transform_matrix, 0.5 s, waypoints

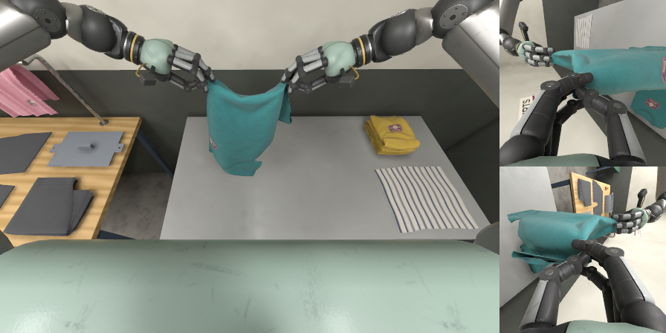R 543 -105 1346, 1 87 -49, 1 49 87, 0, tips 0 2 141, 23 -7 141, 0 16 149, -23 -7 141. L 546 115 1348, 0 -86 -50, 0 50 -86, 0, tips 0 -2 140, 23 6 141, 0 -16 149, -23 4 141. Base. Head 0 60. Camera 122 0 1648, 49 0 -87, 0 -100 0
right matrix: -1.000 0.014 0.012 0.543 0.017 0.494 0.869 -0.105 0.006 0.869 -0.495 1.346; gripper: 0.000; thumb: 0.000 0.002 0.141; index: 0.023 -0.007 0.141; middle: 0.000 0.016 0.149; ring: -0.023 -0.007 0.141
left matrix: -1.000 -0.002 -0.002 0.546 0.001 0.503 -0.865 0.115 0.003 -0.865 -0.503 1.348; gripper: 0.000; thumb: 0.000 -0.002 0.140; index: 0.023 0.006 0.141; middle: 0.000 -0.016 0.149; ring: -0.023 0.004 0.141
base: 0.000 0.000 0.000
head: 0.001 1.050

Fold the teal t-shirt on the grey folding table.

right matrix: -1.000 0.013 0.010 0.555 0.015 0.473 0.881 -0.117 0.007 0.881 -0.473 1.374; thumb: 0.000 0.016 0.132; middle: 0.000 -0.007 0.140
left matrix: -1.000 -0.005 -0.005 0.558 0.002 0.469 -0.883 0.103 0.007 -0.883 -0.469 1.376; thumb: 0.000 -0.013 0.132; middle: 0.000 0.005 0.140
head: 0.002 1.047
